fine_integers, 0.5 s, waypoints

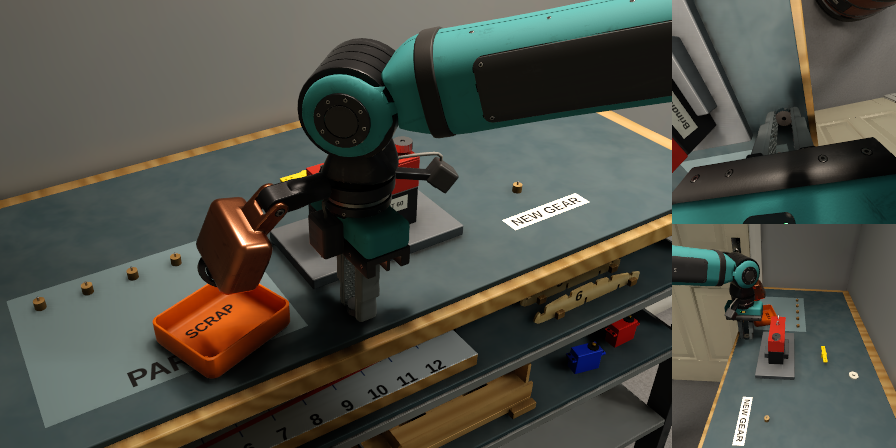R 524 478 26, 0 0 -100, -100 -5 0, 20. Camera 6 755 520, 74 -36 -56, -45 -89 -2
52444,47804,2560,22707,-21704,0,1968

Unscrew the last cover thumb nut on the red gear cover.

52390,47783,5112,22728,-21671,0,3368
